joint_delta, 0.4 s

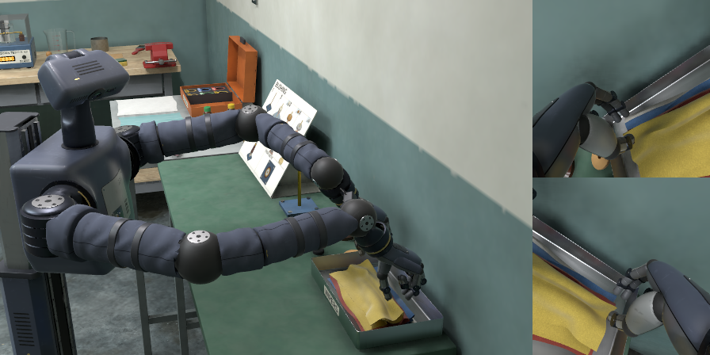R joints 89 19 -84 51 79 -58 13, 750 -110 86, -2 3 -100, 93 36 -1, 25, tips 15 27 124, 24 67 125, 6 67 125, -10 40 66, -21 39 60. L joints 100 16 -105 71 67 -72 82, 696 85 82, 0 -4 -100, -94 -35 1, 25, tips 15 -26 124, 24 -67 125, 6 -67 125, -10 -40 66, -22 -39 60. Torso joints 617. Base. Camera 660 -1355 843, -13 92 -37, 99 13 -2

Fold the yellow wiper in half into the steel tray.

R499473506447520480462499t500499500i500500500m500501500r500500500l500500500 L487489515456540495454499t500501500i500500500m500500500r500500500l501500499 B500500500
